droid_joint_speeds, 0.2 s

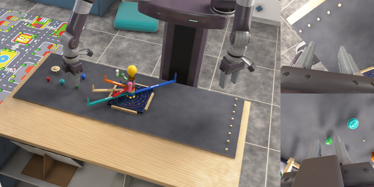R joints 25 62 24 62 0 32 6, 490 -387 64, 0 0 -100, -51 -86 0, 34. L joints 17 19 41 100 0 20 -148, 381 289 179, 0 0 -100, 76 -66 0, 54. Torso joints 744. Base. Camera 1635 268 1156, -72 -21 -67, -32 95 5

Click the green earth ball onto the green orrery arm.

[0.01, 0.19, 0.06, -0.07, 0.00, -0.17, 0.03, 0.63, 0.00, 0.00, 0.00, 0.00, 0.00, 0.00, 0.00, 0.42, 0.000, 0.000, 0.000, 0.00]
